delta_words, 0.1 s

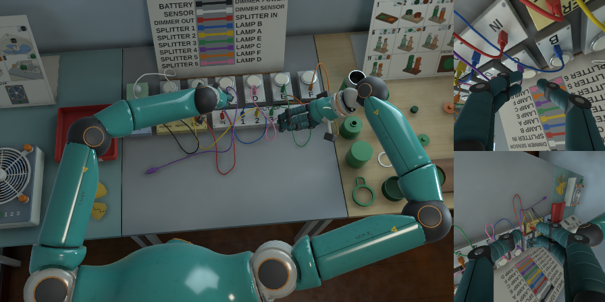R 159 1021 480, -72 70 -3, -69 -71 -13, 21, tips 0 -20 145, 12 18 146, -12 19 147. L -29 1162 657, 12 82 55, -88 -16 44, 22, tips 0 20 145, 12 -18 147, -12 -20 147. Base. Camera 1270, 0 93 37, 100 0 0

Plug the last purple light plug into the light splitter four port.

R left 46 down 14 near 7 tipnear 6 cw 3 open 1t500501500i500499499m500500500 L left 40 up 31 near 26 cw 6 tipleft 3 close 1t500500500i500500500m500500499 B500500500
